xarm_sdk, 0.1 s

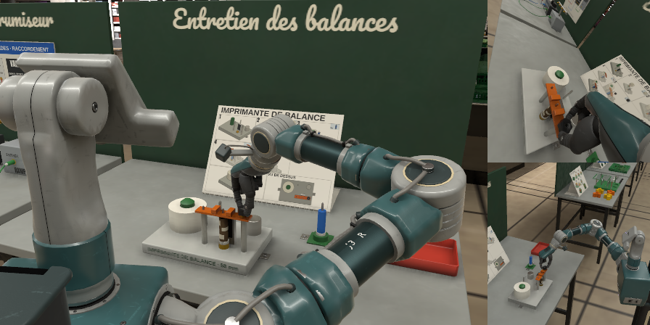R 582 -118 146, 1 1 -100, 85 53 1, 14, tips 16 26 124, 15 67 125, 7 45 62, -10 42 56, -22 42 51. Base. Camera -319 -221 572, 94 11 -33, 11 -99 0
arm.set_servo_cartesian([582.3, -117.6, 145.9, 179.2, -0.2, 122.0])
arm.set_gripper_position(128)
arm.move_thumb(16.2, 26.4, 124.2)
arm.move_index(15.1, 66.5, 125.5)
arm.move_middle(6.9, 45.2, 62.5)
arm.move_ring(-9.7, 42.2, 56.1)
arm.move_little(-22.1, 41.6, 51.0)
base.move(0.0, 0.0, 0.0)

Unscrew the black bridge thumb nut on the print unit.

arm.set_servo_cartesian([582.7, -118.3, 147.2, 179.7, -0.2, 109.5])
arm.set_gripper_position(142)
arm.move_thumb(16.1, 26.1, 124.2)
arm.move_index(15.0, 68.5, 125.5)
arm.move_middle(6.9, 45.3, 62.4)
arm.move_ring(-9.8, 41.2, 55.9)
arm.move_little(-21.9, 40.5, 50.9)
base.move(0.0, -0.1, 0.0)
